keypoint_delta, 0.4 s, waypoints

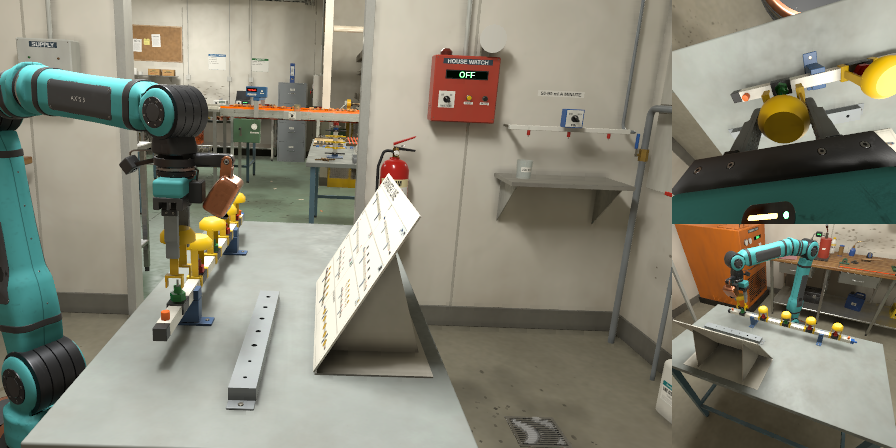R -257 273 914, 0 100 0, -1 0 100, 58. Camera 446, 1 24 97, 100 -4 0

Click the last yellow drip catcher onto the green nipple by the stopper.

R498523496500500509500501489
